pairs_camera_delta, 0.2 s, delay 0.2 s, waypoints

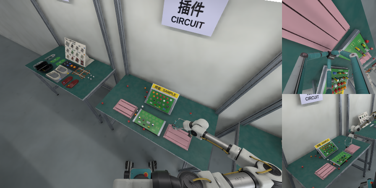R 319 302 1089, -41 25 87, -79 -57 -21, 15, tips 0 -9 198, 13 8 199, -14 9 199. Base. Camera 1880, -1 -58 -81

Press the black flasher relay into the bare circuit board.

position x=-2 y=+9 z=+7 rotation rx=-3.7 ry=-1.9 rz=+5.2 grip=-14 thumb thumb_x=+0 thumb_y=+6 thumb_z=-2 index index_x=-25 index_y=-6 index_z=-10 middle middle_x=+23 middle_y=-8 middle_z=-9 | base forward=+0 left=+0 turn_left=+0.0
